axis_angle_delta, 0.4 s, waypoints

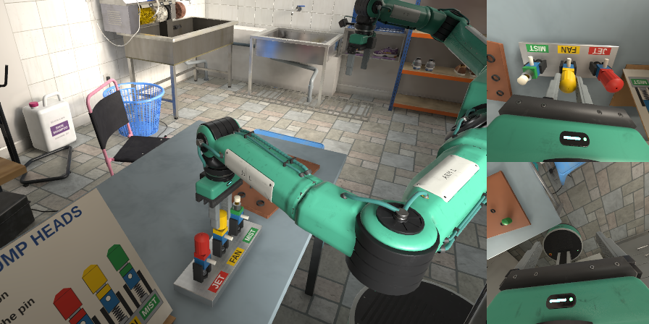R 549 -171 317, 0 0 -100, 0 -100 0, 110. L 473 600 127, 0 -1 -100, -14 99 -1, 30. Camera 29 1045 642, 56 -66 -50, -75 -66 3

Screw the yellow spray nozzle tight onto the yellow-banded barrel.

right position: 0.0 0.0 0.0; rotation: 0.51 -0.82 0.26 0.1
left position: 0.0 0.1 0.0; rotation: 0.28 -0.41 0.87 0.6; gripper: 4.2
